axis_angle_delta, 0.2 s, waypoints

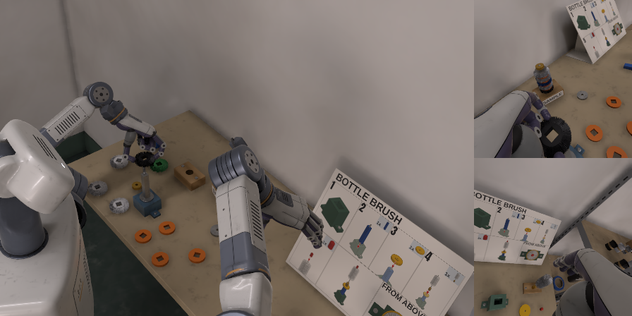R 517 58 1214, 0 0 -100, 100 0 0, 96, tips 15 -12 123, 21 106 124, 4 106 125, -13 107 122, -28 104 102. L 237 583 977, 4 -41 -91, -99 -11 0, 33, tips 15 -14 111, 16 -79 111, 6 -45 62, -10 -42 56, -22 -42 51. Base. Camera 299 -742 2116, 11 75 -65, 99 -12 3

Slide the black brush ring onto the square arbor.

right position: 0.0 0.1 0.0
left position: -0.2 -0.9 -0.7; rotation: -0.34 0.11 -0.93 1.0; gripper: 1.8; thumb: 0.0 -0.7 -0.1; index: 0.1 0.6 -0.1; middle: 0.0 0.0 0.0; ring: 0.0 0.0 0.1; little: 0.0 0.0 0.0
base: 0.0 0.0 0.0
